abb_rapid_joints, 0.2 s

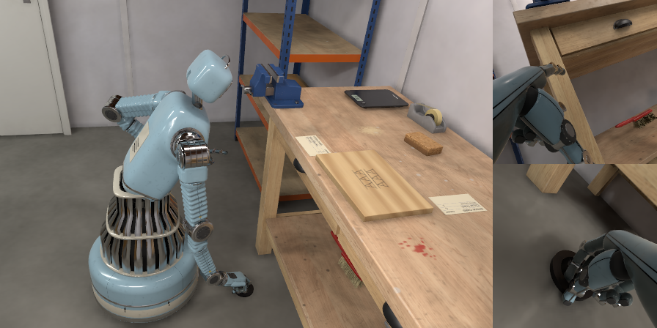R joints 32 5 -11 19 2 28 1, 405 -121 16, -4 -1 -100, 95 30 -4, 17, tips 16 73 127, 26 107 127, 7 105 127, -9 63 72, -20 61 62. L joints -40 35 -2 128 -4 42 33, 315 178 501, 48 -48 -73, -74 23 -64, 92, tips 16 -23 126, 29 -200 92, 6 -63 69, -9 -58 62, -21 -57 57. Torso joints 15. Camera 57 -1356 1507, 23 82 -53, 97 -22 7
T_ROB_R: MoveAbsJ [32.0,4.7,-10.8,19.4,1.9,28.3,1.2], vmax, fine, tool0;
T_ROB_R: g_MoveTo 17.1;
T_ROB_R: Set_thumb [16.4,72.6,126.6];
T_ROB_R: Set_index [26.1,107.5,127.1];
T_ROB_R: Set_middle [6.7,105.0,127.2];
T_ROB_R: Set_ring [-9.3,62.8,71.8];
T_ROB_R: Set_little [-20.4,61.0,62.2];
T_ROB_L: MoveAbsJ [-40.2,34.5,-1.6,127.6,-3.7,41.5,33.4], vmax, fine, tool0;
T_ROB_L: g_MoveTo 92.2;
T_ROB_L: Set_thumb [16.1,-22.9,126.4];
T_ROB_L: Set_index [29.0,-200.5,92.5];
T_ROB_L: Set_middle [5.6,-62.7,68.9];
T_ROB_L: Set_ring [-9.1,-58.5,62.3];
T_ROB_L: Set_little [-20.7,-57.5,56.8];
Set_torso [15.1];

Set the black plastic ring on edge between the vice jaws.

T_ROB_R: MoveAbsJ [32.1,4.7,-10.7,19.2,1.9,28.2,1.1], vmax, fine, tool0;
T_ROB_R: g_MoveTo 10.9;
T_ROB_R: Set_thumb [16.3,74.2,126.1];
T_ROB_R: Set_index [26.1,102.5,127.1];
T_ROB_R: Set_middle [6.7,100.0,127.2];
T_ROB_R: Set_ring [-9.4,62.8,71.7];
T_ROB_R: Set_little [-19.5,61.0,62.1];
T_ROB_L: g_MoveTo 92.6;
T_ROB_L: Set_index [29.5,-201.3,92.2];
T_ROB_L: Set_ring [-9.4,-57.5,63.7];
T_ROB_L: Set_little [-19.3,-58.4,56.4];
